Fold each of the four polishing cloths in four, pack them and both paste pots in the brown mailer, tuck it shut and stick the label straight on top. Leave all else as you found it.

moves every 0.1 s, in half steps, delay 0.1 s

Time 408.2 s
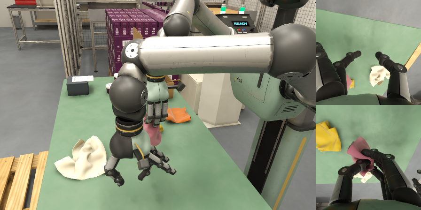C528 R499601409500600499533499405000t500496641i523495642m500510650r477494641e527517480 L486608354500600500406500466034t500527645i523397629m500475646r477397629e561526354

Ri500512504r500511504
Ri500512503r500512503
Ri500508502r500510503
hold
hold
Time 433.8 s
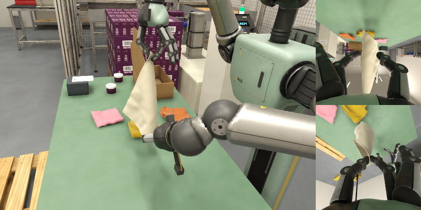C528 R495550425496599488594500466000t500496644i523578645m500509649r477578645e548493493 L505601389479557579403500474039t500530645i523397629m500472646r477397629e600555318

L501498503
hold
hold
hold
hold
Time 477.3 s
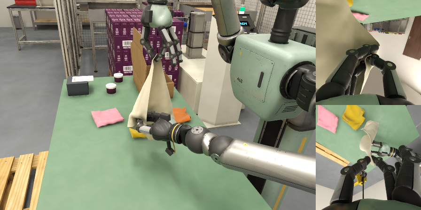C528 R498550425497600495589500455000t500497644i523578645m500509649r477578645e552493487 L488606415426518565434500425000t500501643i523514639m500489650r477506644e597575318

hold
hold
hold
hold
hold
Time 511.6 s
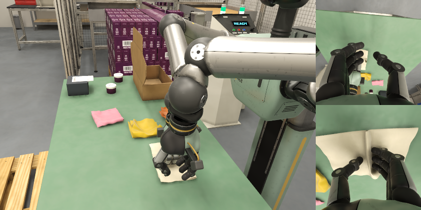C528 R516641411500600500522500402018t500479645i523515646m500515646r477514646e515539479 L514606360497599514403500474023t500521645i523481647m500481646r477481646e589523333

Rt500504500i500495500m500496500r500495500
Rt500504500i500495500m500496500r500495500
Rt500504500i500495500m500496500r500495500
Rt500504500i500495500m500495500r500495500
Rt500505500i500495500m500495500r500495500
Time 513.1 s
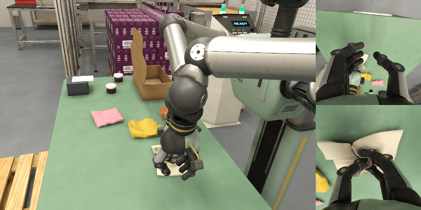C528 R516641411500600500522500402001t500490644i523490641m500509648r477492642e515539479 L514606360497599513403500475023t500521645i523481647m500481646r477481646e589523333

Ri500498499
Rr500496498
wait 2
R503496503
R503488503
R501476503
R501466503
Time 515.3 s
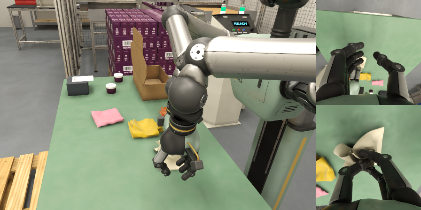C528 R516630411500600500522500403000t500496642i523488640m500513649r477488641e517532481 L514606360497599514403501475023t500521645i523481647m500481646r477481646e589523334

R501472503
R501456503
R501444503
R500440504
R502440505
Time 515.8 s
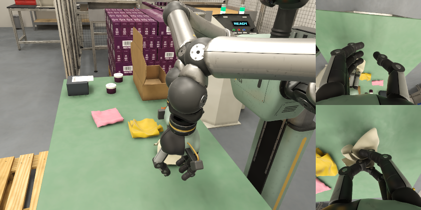C528 R516622411500600500522500403000t500496642i523488640m500513649r477488641e519528483 L514606360497599514403501475023t500521645i523481647m500481646r477481646e589523334

R501440507e522460504
R501440507e532448506
R502440512500498500500e529452509
R503444514e521466513
R503454514500498500500
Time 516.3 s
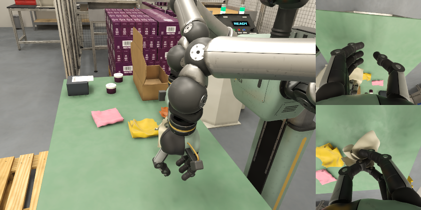C528 R516604413500600500523500403000t500496642i523488640m500513649r477488641e526514487 L514606360497599514403501474023t500521645i523481647m500481646r477481646e589523333

R502468512
R501482507
hold
hold
hold
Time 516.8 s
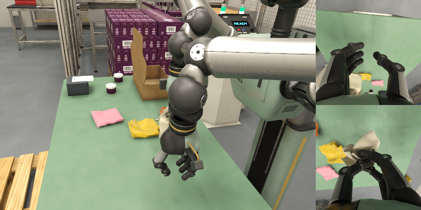C528 R517598414500600500524500403000t500496642i523488640m500513649r477488641e527512488 L514606360497599514403501475023t500521645i523481647m500481646r477481646e589523334

Ri500507500r500507500
Ri500508502r500507501
Ri500509503r500508502
Ri500511504r500511503
Ri500511504r500511504
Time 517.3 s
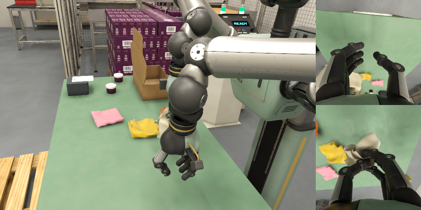C528 R517598414500600500524500403000t500497641i523496642m500513649r477494641e527512488 L514606360497599514403501475023t500521645i523481647m500481646r477481646e589523333

Ri500511503r500511504
Ri500511503r500512504
Ri500511503r500512503
Rr500510502
Ri500505501
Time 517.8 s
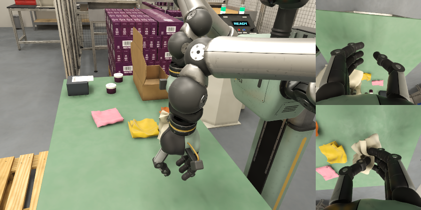C528 R517598414500600500524500403000t500497641i523512646m500514650r477512646e527512488 L514606360497599514403501474023t500521645i523481647m500481646r477481646e589523333

hold
hold
hold
hold
hold
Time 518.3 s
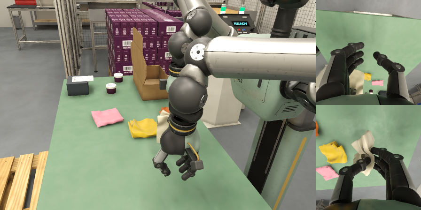C528 R517598414500600500524500403000t500497641i523514647m500514650r477515647e527512488 L514606360497599514403501474023t500521645i523481647m500481646r477481646e589523333

hold
hold
hold
hold
hold
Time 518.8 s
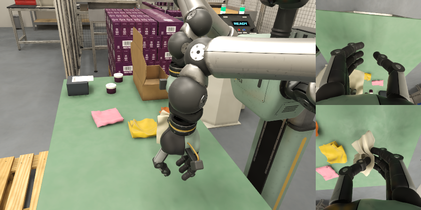C528 R517598414500600500524500403000t500497641i523515647m500514650r477515647e527512488 L514606360497599514403501475023t500521645i523481647m500481646r477481646e589523333

hold
hold
hold
hold
hold
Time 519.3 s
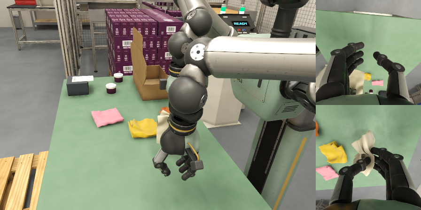C528 R517598414500600500524500403000t500497641i523515647m500514650r477515647e527512488 L514606360497599514403501475023t500521645i523481647m500481646r477481646e589523333

hold
hold
hold
hold
hold
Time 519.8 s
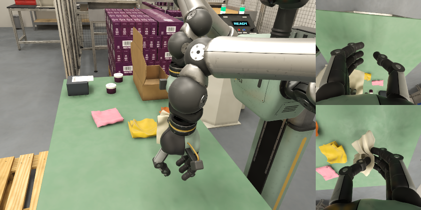C528 R517598414500600500524500403000t500497641i523515647m500514650r477515647e527512488 L514606360497599514403501475023t500521645i523481647m500481646r477481646e589523333

hold
hold
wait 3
L501494503
Re497498497 L501492503e497494501
L501488503e498490499
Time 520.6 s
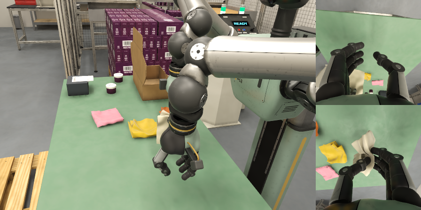C528 R517598414500600500524500403000t500497641i523515647m500514650r477515647e527512488 L514605360497599514403501475023t500521645i523481647m500481646r477481646e589523334

R500500504e493494495 L503484503e496486500
Re491494494 L503480503e497484501
R501500503e491494494 L501478503e497480501
Re490490494 L501474503e496476500
Re490488494 L501470503e496474500
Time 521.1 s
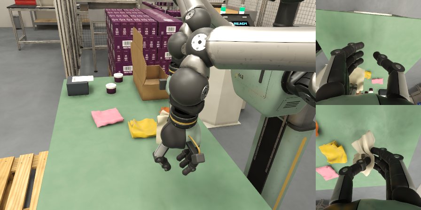C528 R516598414500600500524500403000t500497641i523515647m500514650r477515647e525510488 L514601360497599514403500474023t500521645i523481647m500481646r477481646e589519333

Re490488494 L501468503e497472501
Re488486493 L501466503e497468501
Re488484493 L501462503e497464501
R503500503e486484492 L503460503e497462501
Re487484490 L503460503e497462501
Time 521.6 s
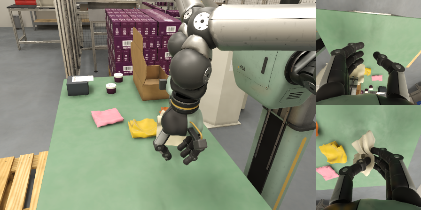C528 R516598414500600500524500403000t500497641i523515647m500514650r477515647e522506487 L513591360497599514403500474023t500521645i523481647m500481646r477481646e589510333

Re487484490 L501456503e496458500
Re488482491 L501456503e495458502
Re488484491 L503456503e497460503
Re488484491 L503452503e497458503
R504498501e489484489 L501452503e497458503
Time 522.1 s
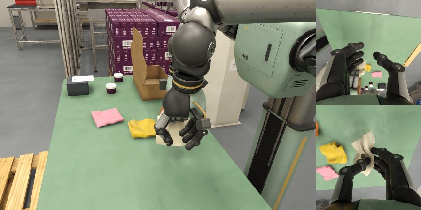C528 R517599414500600500524500403000t500497641i523515647m500514650r477515647e519501485 L514580360497599514403500474023t500521645i523481647m500481646r477481646e589499333

Re491484490 L501452503e497458503
Re491486490 L501454503e497460503
Re490486492 L501454503e497460503
Re490486492 L501458503e496462500
Re493484491 L503456503e496458500
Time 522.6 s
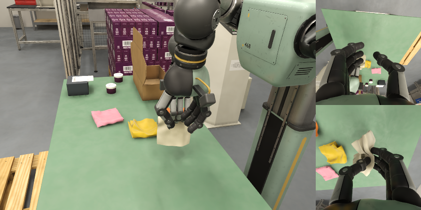C528 R517599414500600500524500403000t500497641i523515647m500514650r477515647e516495482 L513566360497599514403500475023t500521645i523481647m500481646r477481646e589485334

Re493484491 L503458503e496458500
Re493486491 L503460503e496460500
Re494486489 L501460503e496460500
R503498503e496484490 L501462503e496460500
Re496484490 L501464503e494462500
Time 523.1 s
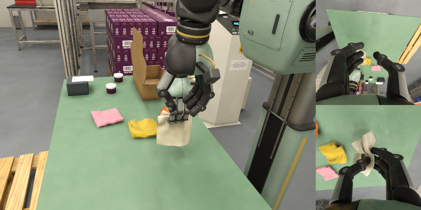C528 R517599414500600500524500403000t500497641i523515647m500514650r477515647e515491480 L514557359497599514403500474023t500521645i523481647m500481646r477481646e589476333

Re497488492 L503468503e496468500
Re496492494 L503470503e497472503
R501496503e498494495 L503472503e497476503
Re498494495 L502474505e495480502
Re498494495 L500478504e495482502
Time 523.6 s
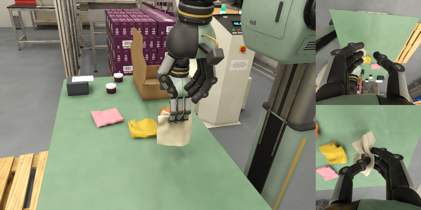C528 R517598414500600500524500403000t500497641i523515647m500514650r477515647e514488478 L514548360497599514403500475023t500521645i523481647m500481646r477481646e589466333

Re500496496 L501484503e495486502
R503496503 L503488503e496490500
L503490503e496494500
Le495498502
hold
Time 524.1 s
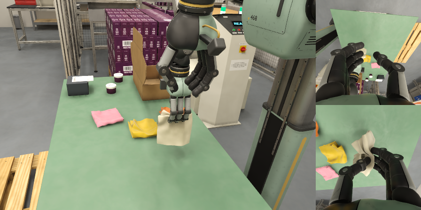C528 R517598414500600500524500403000t500497641i523515647m500514650r477515647e514486477 L514546360497599514403500474023t500521645i523481647m500481646r477481646e589463333

hold
hold
hold
hold
B500497500
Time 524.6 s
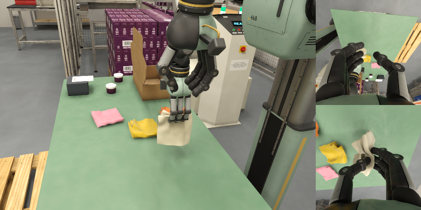C528 R517598414500600500524500403000t500497641i523515647m500514650r477515647e513486477 L514546360497599514403500474023t500521645i523481647m500481646r477481646e589463333

B501487499
R500498504 B503472497
B504458496
B504450495
B504450494
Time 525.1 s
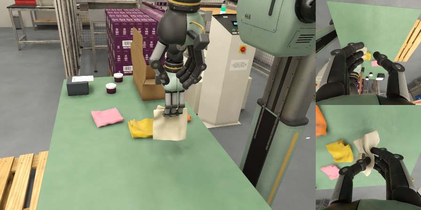C528 R510598431500600500523500403000t500497641i523515647m500514650r477515647e507486495 L506546376497599514403501476023t500521645i523481647m500481646r477481646e581463350

B504455495
R508498490500500500500 B503468497
B501486499
hold
hold
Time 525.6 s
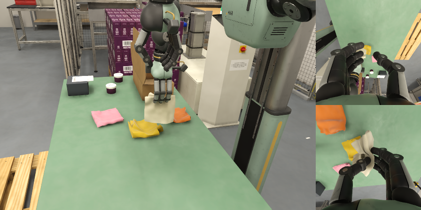C528 R504598447500600499522499402000t500497641i523515647m500514650r477515647e503487509 L500545393498599513403501477023t500521645i523481647m500481646r477481646e576463363

hold
hold
hold
hold
hold
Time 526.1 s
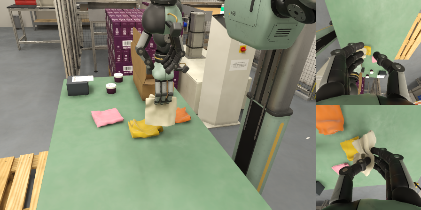C528 R504598446500600500522499402000t500497641i523515647m500514650r477515647e503486509 L500546392497599513403501477023t500521645i523481647m500481646r477481646e575463363

hold
hold
hold
hold
hold
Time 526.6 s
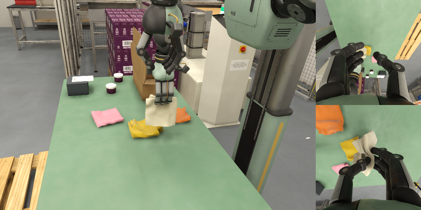C528 R505598445500600500522500402000t500497641i523515647m500514650r477515647e503486508 L501546390497599514403500476023t500521645i523481647m500481646r477481646e576463363

hold
hold
hold
hold
hold
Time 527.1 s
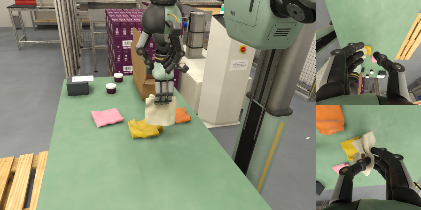C528 R505598445500600500522500402000t500497641i523515647m500514650r477515647e503486508 L501546390497599514403501477023t500521645i523481647m500481646r477481646e576463363

hold
hold
hold
hold
hold
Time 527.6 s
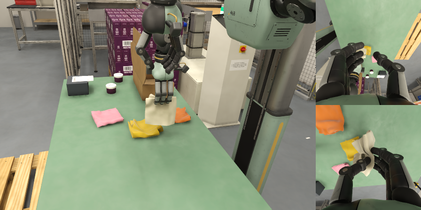C528 R505598445500600500522500402000t500497641i523515647m500514650r477515647e503486508 L501546391497599514403501477023t500521645i523481647m500481646r477481646e576463363

hold
hold
hold
hold
hold
hold
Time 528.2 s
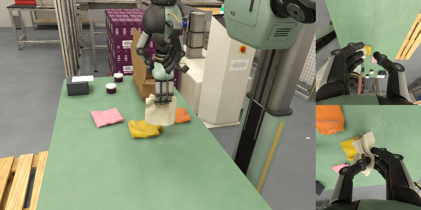C528 R505598445500600500522500402000t500497641i523515647m500514650r477515647e503486508 L501546390497599514403501477023t500521645i523481647m500481646r477481646e576463363

R505494519
R510490539500498500500
R514486562502498501500
R516484578502498501500
R516484584502496501500e488478556
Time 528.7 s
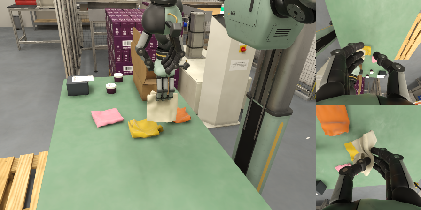C528 R507597452500600500523500403000t500497641i523515647m500514650r477515647e501484514 L501546390497599514403501477023t500521645i523481647m500481646r477481646e576463363

R514484583504496501500e493474555
R512486582504498501500e494478558
R510488582504498501500e495480561
R505488584
R503490585503498499500
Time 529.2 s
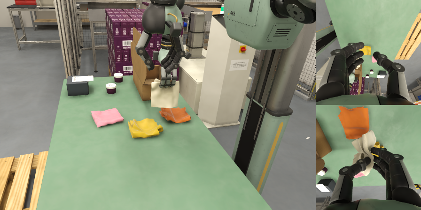C528 R510593475499600503525503403000t500497641i523515647m500514650r477515647e499478531 L501546390497599514403501477023t500521645i523481647m500481646r477481646e576464363

R504490588
R502492587502500501500e504488571
R501492584e508488570
R501492584502500501500
R496494585e510516592
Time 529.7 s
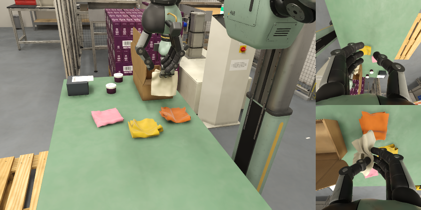C528 R510591497499600504526504404000t500497641i523515647m500514650r477515647e499474552 L501546391497599514403501477023t500521645i523481647m500481646r477481646e576463363

R492496585502500501500e511536601
R487498585504500501500e516540599
R483498586
R482498583
R482498581504500501500
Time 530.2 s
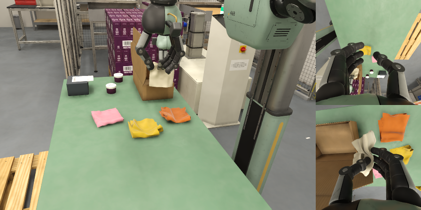C528 R508590520498600505526505404000t500497641i523515647m500514650r477515647e504481579 L501546391497599514403501477023t500521645i523481647m500481646r477481646e576464363

R482500581
R480500582504500501500e544512567
R480500582e547510560
R480500582504500501500
R479502584
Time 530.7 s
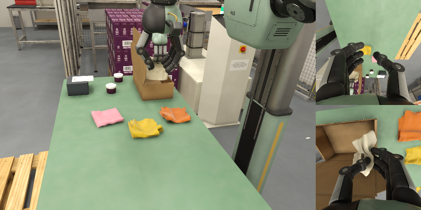C528 R502590542498600506526507404000t500497641i523515647m500514650r477515647e517485601 L501546391497599514403500477023t500521645i523481647m500481646r477481646e576463363

R481502581504502501500
R485502563e538536539
R490502546504500500500e523528524
R497502525
hold
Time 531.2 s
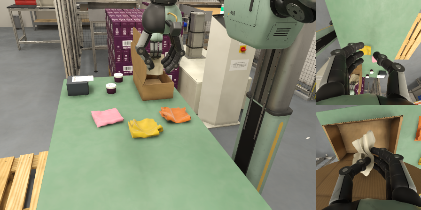C528 R497592562498600508526508404000t500497641i523515647m500514650r477515647e530494615 L501546391497599513403500477023t500521645i523481647m500481646r477481646e575463363

hold
hold
hold
hold
hold
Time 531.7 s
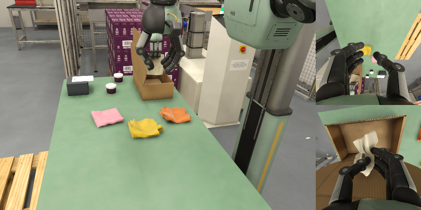C528 R497592561498600509526509404000t500497641i523515647m500514650r477515647e530494615 L501546391497599513403501477023t500521645i523481647m500481646r477481646e575463363

hold
hold
hold
hold
hold
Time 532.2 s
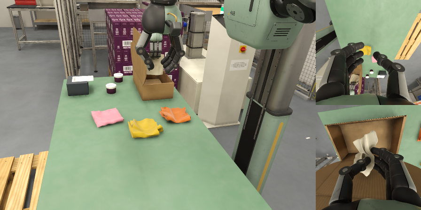C528 R497592561498600509526509404000t500497641i523515647m500514650r477515647e530494615 L501546391497599513403501477023t500521645i523481647m500481646r477481646e575463363

hold
hold
R499508508
R498520516
R495534528502500501500
